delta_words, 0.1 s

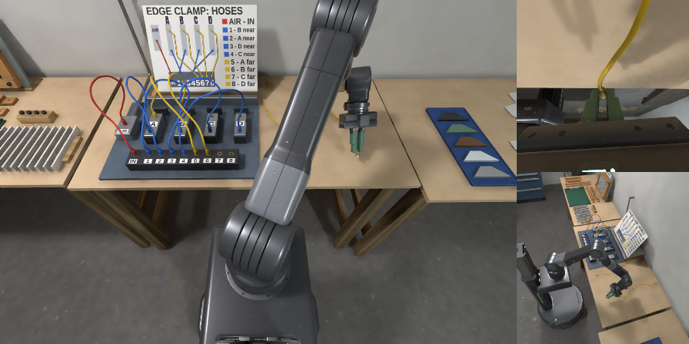R 336 628 535, 7 76 -65, 99 3 14, 12. Base. Head 0 55. Camera 1514, 0 82 57, 100 0 0

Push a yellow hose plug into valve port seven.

R left 45 up 24 near 5 tipaway 7 ccw 3 tipleft 5 close 12 B500500500
